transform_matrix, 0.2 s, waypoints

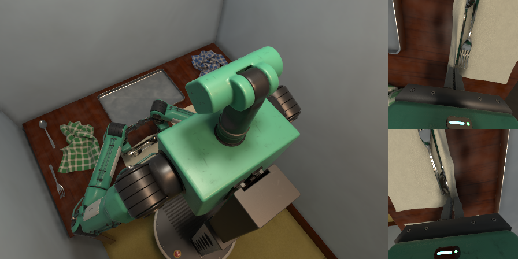R 454 -9 843, 0 0 -100, 100 0 0, 7. L 448 198 843, -1 -1 -100, -100 1 1, 2. Base. Camera -109 282 1996, 36 -34 -87, -57 -82 9
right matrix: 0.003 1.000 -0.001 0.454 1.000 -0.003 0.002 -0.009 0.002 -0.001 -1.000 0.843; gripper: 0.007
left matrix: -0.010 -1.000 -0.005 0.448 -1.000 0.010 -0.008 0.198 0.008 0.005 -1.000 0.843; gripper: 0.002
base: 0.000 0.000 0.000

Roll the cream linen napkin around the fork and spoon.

right matrix: 0.003 1.000 -0.001 0.455 1.000 -0.003 0.002 -0.009 0.002 -0.001 -1.000 0.843; gripper: 0.005
left matrix: -0.010 -1.000 -0.006 0.448 -1.000 0.010 -0.008 0.197 0.008 0.006 -1.000 0.843; gripper: 0.003
